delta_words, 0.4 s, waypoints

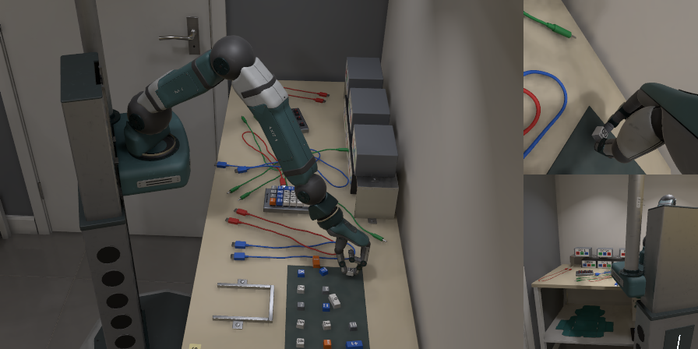R 223 1155 1149, -4 95 -31, 99 0 -13, 4, tips 15 33 125, 16 60 126, 6 44 69. Base. Camera 1184, 0 60 80, 100 0 0

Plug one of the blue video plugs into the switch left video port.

R right 1 down 12 near 1 tipaway 0 close 4t501505499i501496499m500500500
